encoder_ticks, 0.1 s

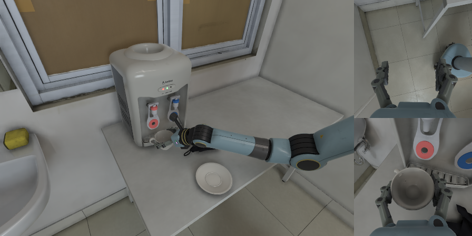R joints 24 10 68 -17 -40 -148, 674 -398 94, 76 -33 -57, -39 -92 0, 85. L joints 35 16 71 37 -95 120, 591 288 144, 19 -38 -91, -86 -51 3, 104. Torso joints 498. Camera 498 158 669, 16 -77 -62, -98 -22 2
2318,2157,2824,1857,1594,359,85,2449,2234,2856,2474,963,3410,104,498

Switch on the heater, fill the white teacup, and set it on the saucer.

2356,2181,2762,1883,1619,353,76,2449,2234,2856,2473,963,3410,104,498
